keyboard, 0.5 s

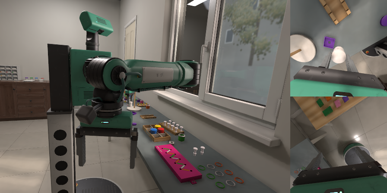R -78 231 353, 1 100 -1, -100 1 0, 110. L -129 357 1542, 1 100 1, -43 1 -90, 46. Base. Camera 494, 1 19 98, 100 -6 0

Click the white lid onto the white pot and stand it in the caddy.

L> d69 f1 s118 x12
